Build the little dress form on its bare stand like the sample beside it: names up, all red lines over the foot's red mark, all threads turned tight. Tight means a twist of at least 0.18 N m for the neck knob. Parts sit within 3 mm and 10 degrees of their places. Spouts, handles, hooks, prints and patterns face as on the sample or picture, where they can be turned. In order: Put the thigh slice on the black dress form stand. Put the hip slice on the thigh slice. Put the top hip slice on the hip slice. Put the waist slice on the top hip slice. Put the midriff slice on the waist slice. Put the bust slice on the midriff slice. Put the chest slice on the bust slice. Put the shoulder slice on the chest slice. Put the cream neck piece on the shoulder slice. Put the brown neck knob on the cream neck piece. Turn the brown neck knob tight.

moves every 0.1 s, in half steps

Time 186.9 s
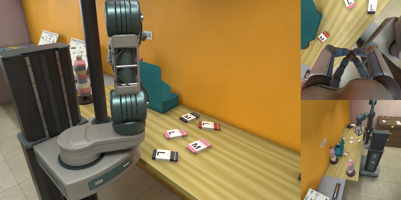C526 R469575482500600500418500442022t500480656i520500656m500521656r479500656e483518410

B441501494
B438501493
B435500495
B432500496
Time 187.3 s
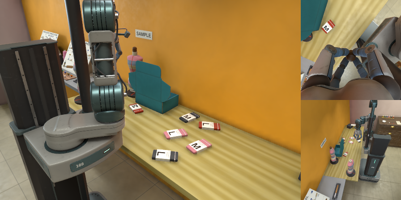C526 R453575499500600500417500444022t500480656i520500656m500521656r479500656e463518428

B431501493
R500500500 B430501492
B430501494
B430500495
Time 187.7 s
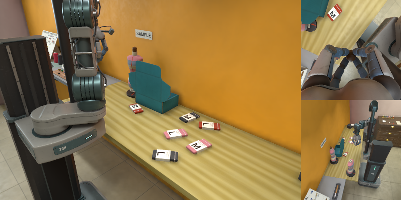C526 R430576524500600500416500446022t500480656i520500656m500521656r479500656e441518450

B431500494
B432501493
B434501492
B437500495
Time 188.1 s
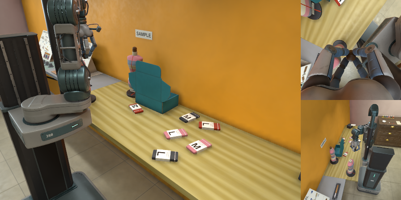C526 R413575542500600500415500448022t500480656i520500656m500521656r479500656e420518471

Rt500522488i464501474r535501476 B441500496
Ri464501474r535501476 B444500495
Ri464501474r535501476 B448500494
Ri464501474r535501476 B453500495
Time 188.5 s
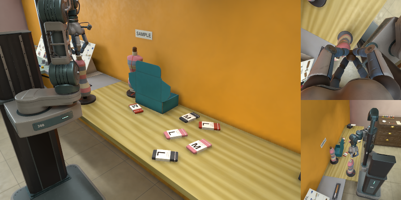C526 R395576563500600500414500449022t500480656i520500656m500521656r479500656e403518489

Ri464501474r535501476 B458500495
Ri464501474r535501476 B464500496
Ri464501474r535501476 B470500497
Ri464501474r535501476 B476500497
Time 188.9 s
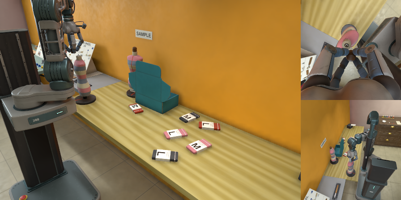C526 R386576574500600500414500450022t500480656i520500656m500521656r479500656e392518501

Ri464501474r535501476 B482500498
Ri464501474r535501476 B488500499
Ri464501474r535501476 B494500500
Ri464501474r535501476
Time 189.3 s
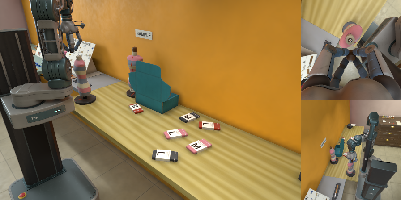C526 R383576577500600500413500450022t500480656i520500656m500521656r479500656e388518506

Ri464501474m499463474r535501476
Ri464501474r535501476
Ri464501474r535501476
Ri464501474m499464474r535501476
Ri464501474m499464474r535502476
Ri464501474m499463474r535502476
Ri464501474m499463474r535502476
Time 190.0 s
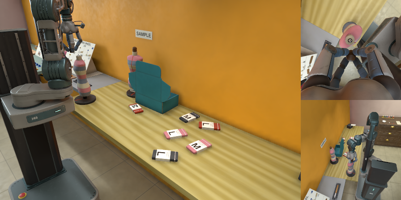C526 R383576577500600500413500450022t500480656i520500656m500521656r479500656e388518506

Ri464502474m499463474r535502476
Ri464502474m499463474r535502476
Ri464502474m499463474r535502476
Ri463502474m499463474r535502476
Ri463502474m499463474r535502476
Ri463502474m499463474r535502476
Ri463502474m499463474r535502476
R504500499i463502474m499463474r535502476
R516500496i463502474m499463474r535502476
R530500493i463502474m499463474r535502476
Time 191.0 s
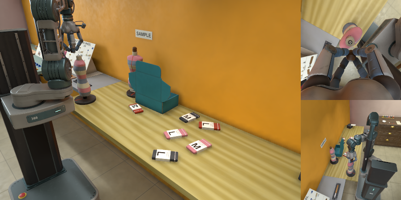C526 R385576577500600500413500450022t500480656i520500656m500521656r479500656e388518505

R536500492i463502474m499463474r535502476
R534502493i463502474m499463474r535502476
R525506494i463502474m499463474r535502476
R516510496i463502474m499463474r535502476
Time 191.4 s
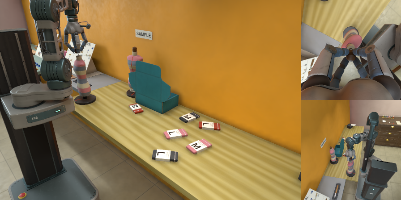C526 R392576575500600500413500450022t500480656i520500656m500521656r479500656e389518504

R506510498i463502474m499463474r535502476
R500510500i463502474m499463474r535502476
R498510501i463502474m499463474r535502476
R499510498i463502474m499463474r535502476
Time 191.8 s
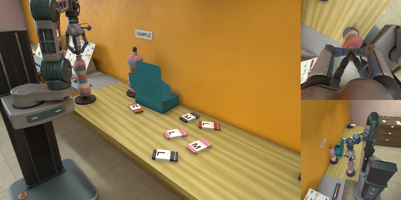C526 R392579575500600500413500450022t500480656i520500656m500521656r479500656e389518503

R499510498i463502474m499463474r535502476
R500508500i463502473m499463473r535502476
Ri463502474m499463474r535502476
Ri463502473m499464474r535502476
Ri463502473m499464474r535502476
Ri463502473m499464474r535502476
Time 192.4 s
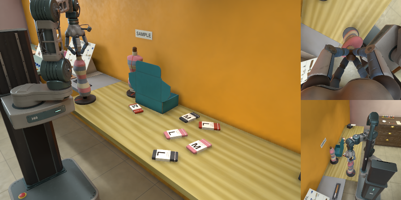C526 R392580575500600500413500450022t500480656i520500656m500521656r479500656e389518503

R500502500500504500500i463502473m499464474r535502476
R500502500500520500500i463502473m499464474r535502476
R500502500500542500500i463502473m499464474r535502476
R500502500500574500500i463502473m499464474r535502476
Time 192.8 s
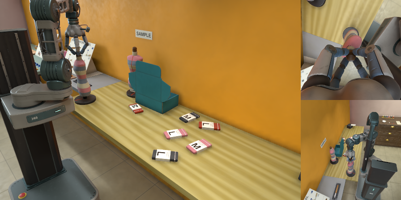C526 R392580575500600500404500471022t500480656i520500656m500521656r479500656e389518503

R500502500500600500500i463502473m499464474r535502476
R500502500500610500500i463502473m499464474r535502476
R500502500500612500500i463502473m499464474r535502476
R500502500500612500500t500521488i463502473m499464474r535502476
